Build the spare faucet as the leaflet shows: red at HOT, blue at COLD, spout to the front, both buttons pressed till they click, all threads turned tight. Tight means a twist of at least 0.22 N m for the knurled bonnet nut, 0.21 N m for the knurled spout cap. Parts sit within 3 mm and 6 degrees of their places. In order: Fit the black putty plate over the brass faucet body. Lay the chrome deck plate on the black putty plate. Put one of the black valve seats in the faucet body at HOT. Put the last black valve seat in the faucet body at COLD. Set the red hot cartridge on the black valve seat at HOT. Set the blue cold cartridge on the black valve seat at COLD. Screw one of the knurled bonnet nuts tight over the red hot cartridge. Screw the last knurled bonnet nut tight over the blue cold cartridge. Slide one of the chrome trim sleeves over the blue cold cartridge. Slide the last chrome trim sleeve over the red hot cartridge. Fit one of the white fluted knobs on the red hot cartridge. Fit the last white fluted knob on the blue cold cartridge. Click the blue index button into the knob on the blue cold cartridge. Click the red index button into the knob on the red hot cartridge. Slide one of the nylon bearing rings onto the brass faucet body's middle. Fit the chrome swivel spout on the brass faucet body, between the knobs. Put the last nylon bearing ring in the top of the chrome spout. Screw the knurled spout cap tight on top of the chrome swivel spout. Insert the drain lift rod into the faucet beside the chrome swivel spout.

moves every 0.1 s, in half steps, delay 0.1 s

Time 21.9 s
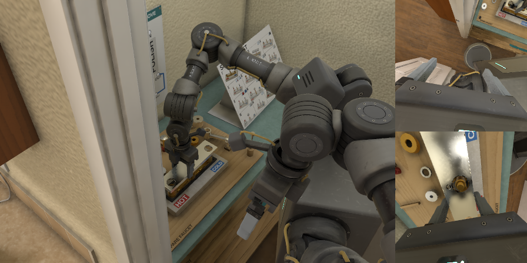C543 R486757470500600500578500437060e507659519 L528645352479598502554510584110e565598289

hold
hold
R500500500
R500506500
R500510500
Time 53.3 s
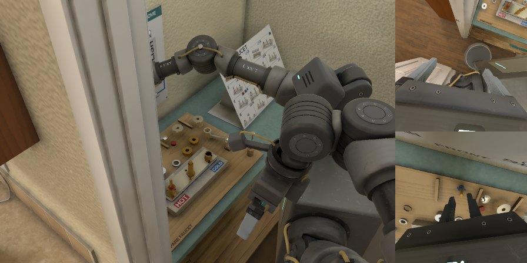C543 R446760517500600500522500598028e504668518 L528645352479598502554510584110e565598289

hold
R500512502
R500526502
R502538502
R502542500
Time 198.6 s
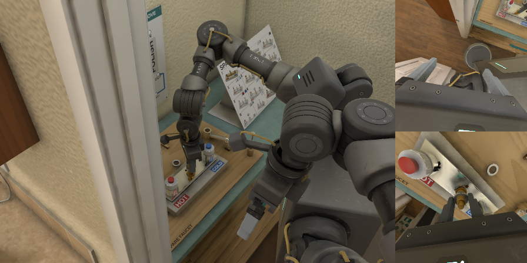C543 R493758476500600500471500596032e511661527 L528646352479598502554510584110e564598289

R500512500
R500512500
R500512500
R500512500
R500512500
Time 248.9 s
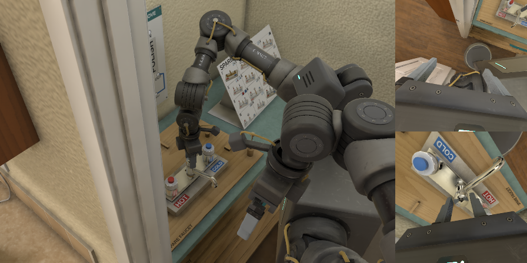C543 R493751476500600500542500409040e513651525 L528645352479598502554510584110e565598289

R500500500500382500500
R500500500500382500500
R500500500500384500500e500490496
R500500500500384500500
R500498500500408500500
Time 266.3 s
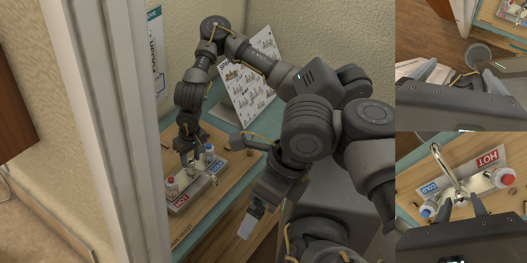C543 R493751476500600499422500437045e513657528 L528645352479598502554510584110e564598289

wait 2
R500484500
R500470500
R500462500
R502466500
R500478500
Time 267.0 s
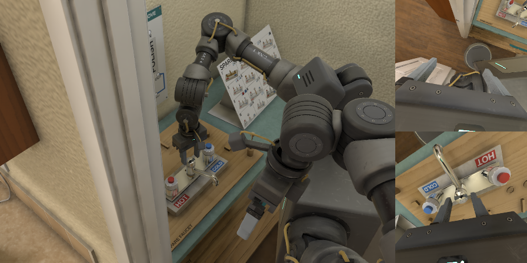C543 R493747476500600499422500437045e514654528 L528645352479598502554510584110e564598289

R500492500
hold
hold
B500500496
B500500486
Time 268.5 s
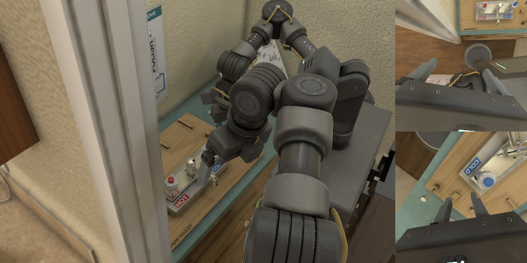C543 R527744507500600499404500471045e567652547 L514646379481598510581510558110e524598306

R497500499 B500500469
B499500485
R497500497 L500500496
hold
hold
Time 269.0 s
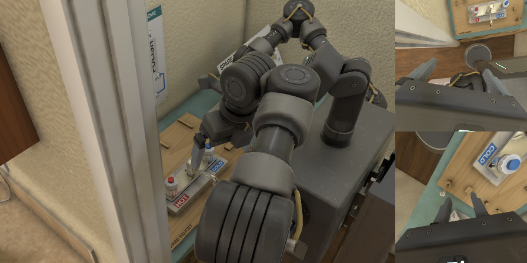C543 R538744512500600499402500480045e582652548 L512646386483598511586510549110e515598313

R500500500
hold
hold
hold
R508496499500528500496e505478496
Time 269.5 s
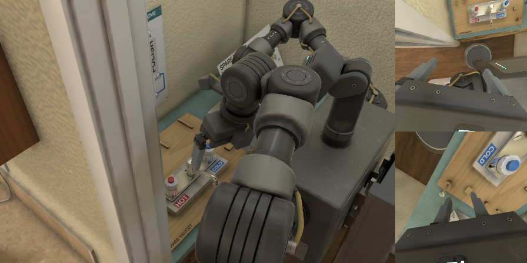C543 R538744512500600499402500480045e581652548 L512646386482598511586510549110e515598313

R518494501500554500494e511472495
R521492502500570500500
R521496502500572500497
R518498501500574500500
R516500502499574498500
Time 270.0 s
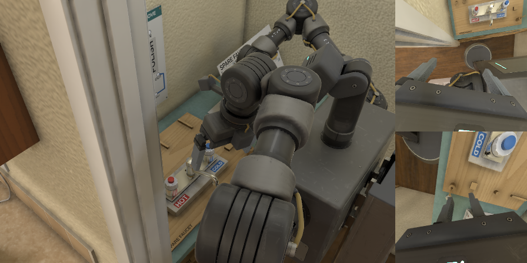C543 R541743512500600500402500522036e584649548 L512646386482598512586510549110e515598313

R515500500499574498500
R515500500500572500500e510498502
R515500500500572500500e509496500
R516502502500572500500
R516502502500572500500
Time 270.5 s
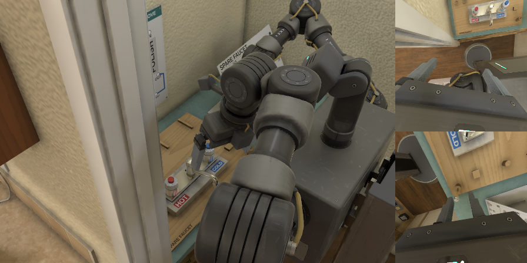C543 R545743512500600500434500575036e587649549 L512646386482598512586510549110e515598313

R519504503500572500500
R518508501500572500500
R518510501499566498500
R511508500500544500500e502500499
Re502496499
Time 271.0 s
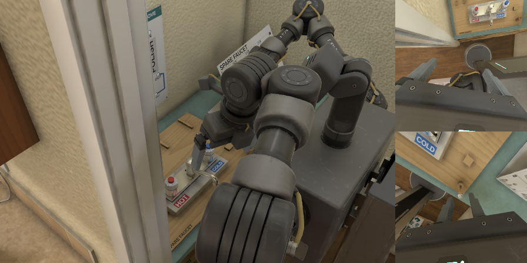C543 R549744512500600500490500599036e590651551 L512646386482598512586510549110e515598313

R500500500500502500500
hold
hold
R503508497
R504518494
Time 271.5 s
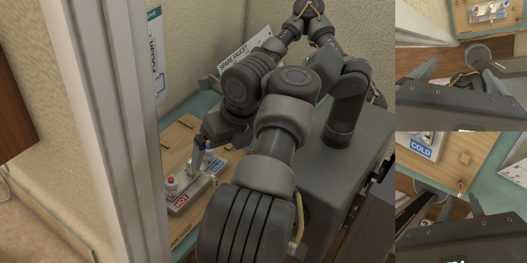C543 R550745513500600500498500600036e590651551 L512646386482598512586510549110e515598313

R502528495
R501530497
R500526500
R500520500
hold
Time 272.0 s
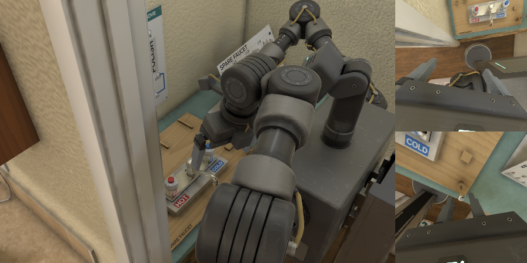C543 R550751512500600500497500600036e588655551 L512646386482598512586510549110e515598313

R500504500
hold
R500500500500500500472
hold
hold
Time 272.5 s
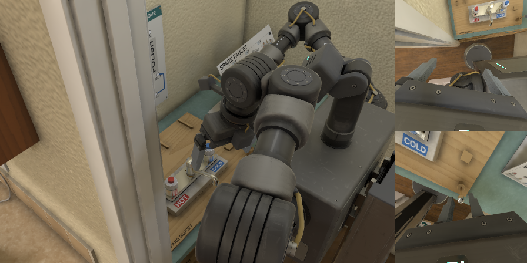C543 R550752512500600500497500600026e588656552 L512646386482598512586510549110e515598313

hold
hold
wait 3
R500480500
R500460500
R497436499
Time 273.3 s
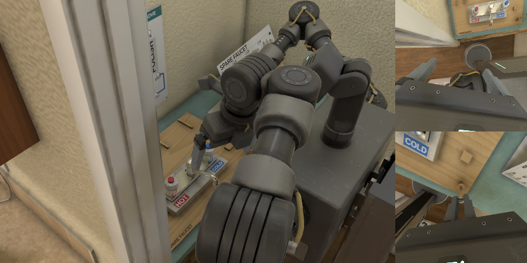C543 R550750512500600500497500600013e588656552 L512646386482598511586510549110e515598313

R491422495500502500500
R469414485500506500500e492430473
R446416474499510498500
R424426462499514498500
R411440455500514500500
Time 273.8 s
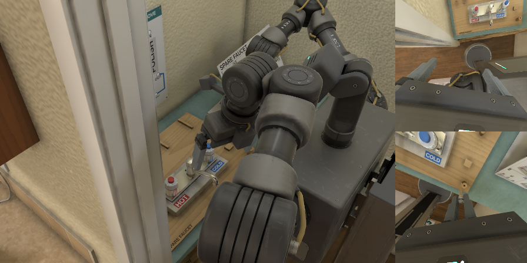C543 R543730508500600500502500600013e588641547 L512645386482598511586510549110e515598313

R406454453500516500500
R403462452500516500500
R403470452500518500500e419478438
R401474451501518502500e421482433
R399480451501516502500e423490432
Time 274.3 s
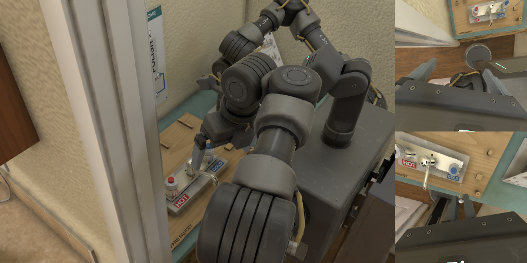C543 R519720497501600500517500599013e569633533 L512645386482598511586510549110e515598313

R398486450501516502500e424498429
R398494450500514500500e424504425
R401504451500514500500
R415526457501510502500
R432548467501508502500
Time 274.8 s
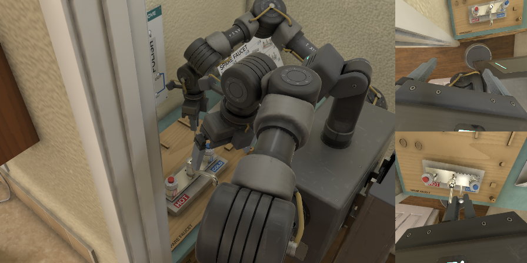C543 R494718484501600500529500596013e549633514 L512646386482598511586510549110e515598313

R461568482
R484576494
R499568503
R502552504
R501528502
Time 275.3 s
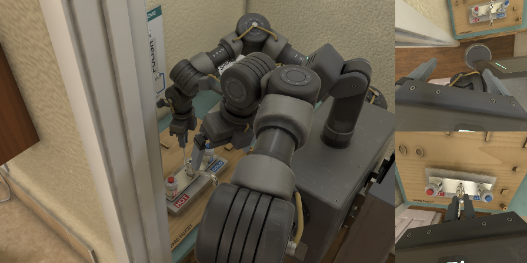C543 R487734481501600500532500595013e539645508 L512646386482598511586510549110e515598313

R502512499
hold
hold
R500498500
R502498499e502494499
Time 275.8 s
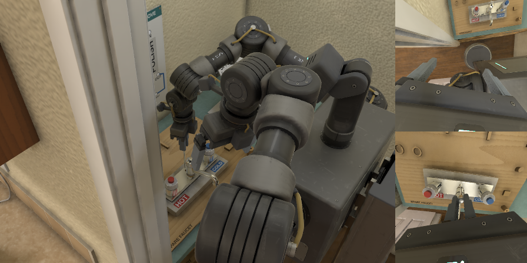C543 R487737481501600500531500595013e538647509 L512646386482598512586510549110e515598313

R505500496e504490500
R508500494e503496503
Re502502504
R502502499498500501500
R500506500
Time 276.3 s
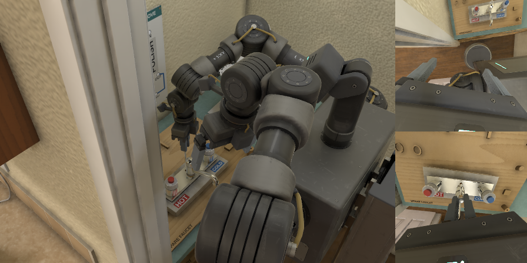C543 R488737480500600500531500595013e539647509 L512646386482598512586510549110e515598313

R500508500
R499508498
R499508498
R502506499
R501506502
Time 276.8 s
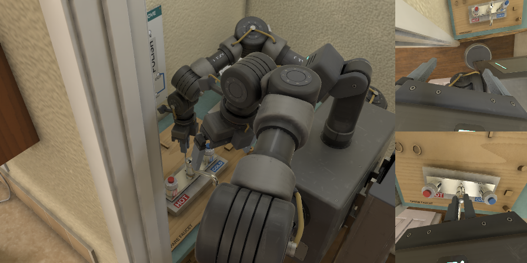C543 R488739480500600499531501595013e538648510 L512646386482598512586510549110e515598313

R501506502
R500508500
R499510498
R499512498
R500512500
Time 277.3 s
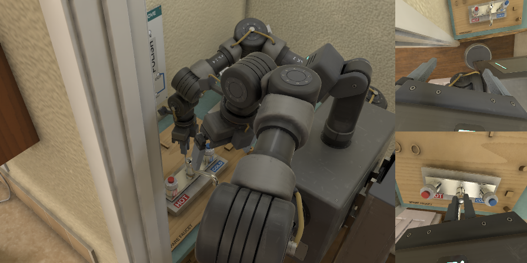C543 R488741480500600499531501595013e538650510 L512646386482598512586510549110e515598313

R503510501
R503508501
R500508500
R500506500
R500504500
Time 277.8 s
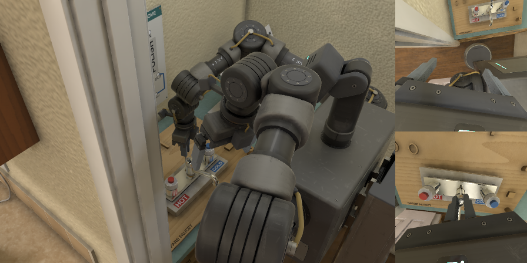C543 R488743480500600499531501595013e538651510 L512646386482598512586510549110e515598313

hold
hold
hold
R504500498503500503500
R506498495505500506500
hold
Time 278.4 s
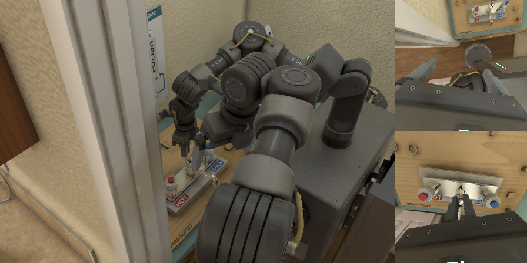C543 R489744480499600501531500595013e538652510 L512646386482598512586510549110e515598313

R503498497502500504510
R500500500500500500505
R500500500500500500500
hold
hold
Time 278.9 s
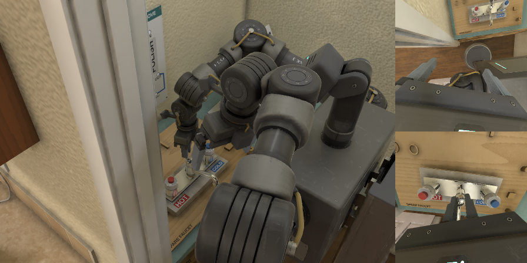C543 R489744479497600502531499595018e538651511 L512646386482598512586510549110e515598313

hold
R500482500e505480496
R502460499500500500540
R505436496499500498540
R511424491498500496540
R521424484498500496540
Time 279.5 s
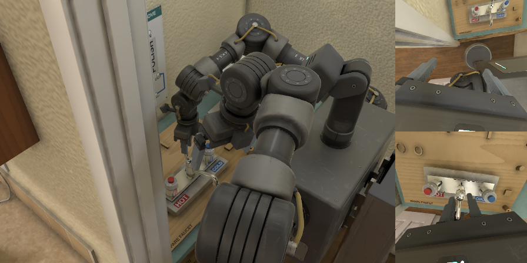C543 R490735478498600501531499595035e539646510 L512646386483598512586510549110e515598313

R528436479498500496528
R529462478498500496500
R525482482498500496500
R517496488
hold
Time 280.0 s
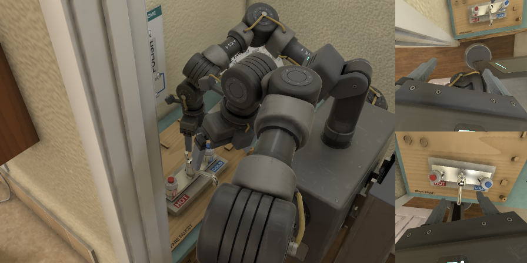C543 R496724474500600500531500595070e543638510 L512646386482598512586510549110e515598313

hold
hold
hold
hold
hold
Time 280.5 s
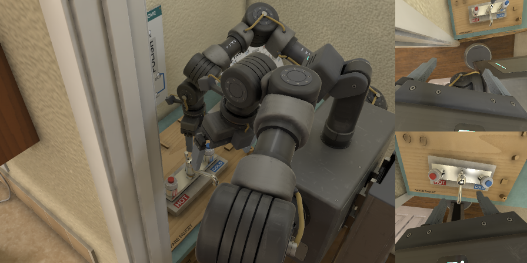C543 R496724474500600500531500595070e543638510 L512646386482598512586510549110e515598313

hold
hold
hold
hold
hold
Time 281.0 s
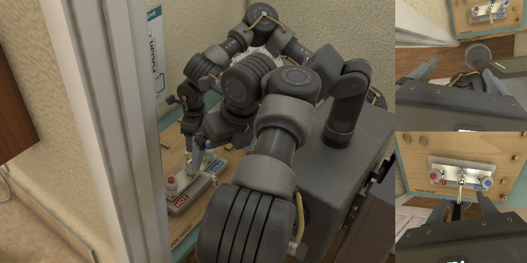C543 R496724474500600500531500595070e543638510 L512646386482598512586510549110e515598313

done
